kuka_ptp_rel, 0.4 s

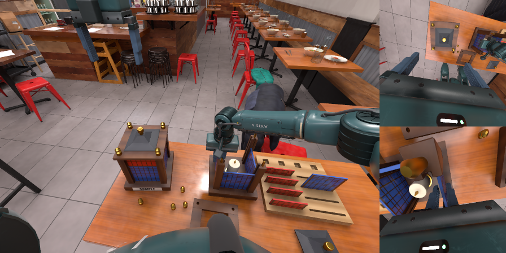R joints 85 10 -111 71 -87 68 57, 510 -34 122, 0 0 -100, -7 100 0, 18. L joints 138 40 -120 81 124 -99 34, 476 263 510, 0 0 -100, 0 -100 0, 110. Torso joints 464. Base. Camera 112 14 639, 74 13 -66, 17 -99 0

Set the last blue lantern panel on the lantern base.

R: PTP_REL {A1 2.66, A2 1.23, A3 1.13, A4 2.70, A5 1.08, A6 2.14, A7 1.07}
L: PTP_REL {A1 0.09, A2 0.07, A3 0.01, A4 0.15, A5 0.00, A6 0.00, A7 0.08}
